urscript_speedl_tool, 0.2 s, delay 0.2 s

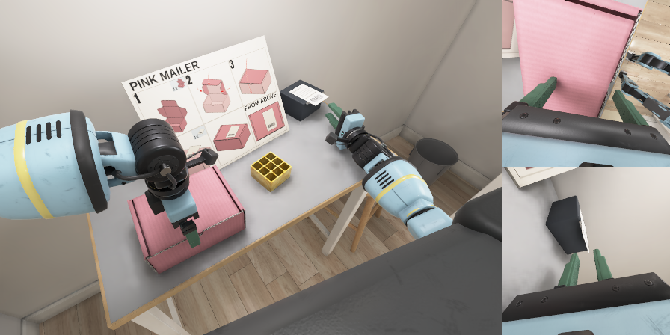R 258 487 662, -31 0 95, 1 -100 1, 28. L -141 464 261, -2 100 2, 50 3 -87, 105. Base. Camera 1363, 0 76 66, 100 0 0

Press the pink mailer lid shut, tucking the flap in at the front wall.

speedl(in_tool([0.024, 0.002, 0.071, 0.00, 0.00, 0.00]), a=5) # right
rq_move(191) # right
speedl(in_tool([0.000, 0.000, -0.027, 0.00, 0.00, 0.00]), a=5) # left
rq_move(11) # left
set_base([0.000, 0.000, 0.00])
